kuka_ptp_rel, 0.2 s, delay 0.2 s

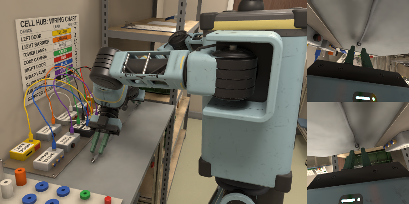R joints 91 24 -125 77 59 -91 -36, 515 -339 32, 16 -75 -64, 98 21 0, 20. L joints 92 -2 -130 68 92 -101 -9, 421 155 32, -13 75 -64, -98 -17 0, 20. Torso joints 519. Base. Camera -64 846 546, 35 -86 -36, -91 -40 6

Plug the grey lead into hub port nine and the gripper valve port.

R: PTP_REL {A1 -0.63, A2 -0.21, A3 -0.05, A4 -0.78, A5 -0.23, A6 0.49, A7 -0.04}
L: PTP_REL {A1 -0.65, A2 -0.06, A3 -0.18, A4 -0.52, A5 -0.37, A6 0.30, A7 -0.07}
